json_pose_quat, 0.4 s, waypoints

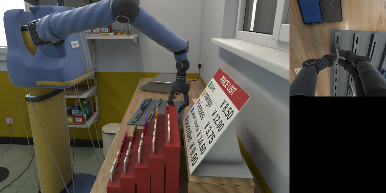R 809 -93 88, -8 0 -100, -100 1 8, 0, tips 0 -13 176, 15 10 177, -15 9 178. Base. Camera 950 -1421 586, -23 92 -30, 97 24 -1
{"arm": {"position": [0.809, -0.093, 0.088], "rotation": [0.029, 0.702, -0.711, -0.029], "gripper": 0.000, "thumb": [0.000, -0.013, 0.176], "index": [0.015, 0.010, 0.177], "middle": [-0.015, 0.009, 0.178]}, "base": [0.000, 0.000, 0.000]}

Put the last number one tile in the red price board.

{"arm": {"position": [0.813, -0.125, 0.128], "rotation": [0.025, 0.636, -0.771, -0.031], "thumb": [0.000, 0.012, 0.163], "index": [0.015, -0.008, 0.168], "middle": [-0.015, -0.011, 0.168]}}
